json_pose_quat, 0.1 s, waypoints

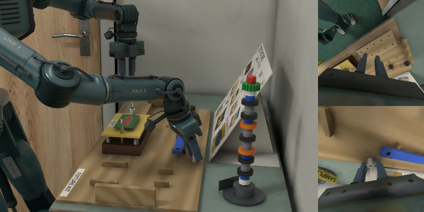R 607 -19 31, 33 18 -93, -49 87 0, 28. L 356 298 156, 0 0 -100, 71 70 0, 23. Base. Camera 669 -1205 557, -13 94 -31, 99 14 1
{"right": {"position": [0.607, -0.019, 0.031], "rotation": [0.187, -0.250, 0.949, 0.048], "gripper": 0.028}, "left": {"position": [0.356, 0.298, 0.156], "rotation": [0.002, 0.386, 0.923, -0.001], "gripper": 0.023}, "base": [0.000, 0.000, 0.000]}

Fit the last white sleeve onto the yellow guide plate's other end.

{"right": {"position": [0.607, -0.019, 0.032], "rotation": [0.183, -0.250, 0.950, 0.048], "gripper": 0.011}, "left": {"position": [0.356, 0.297, 0.156], "rotation": [0.004, 0.389, 0.921, -0.001]}}
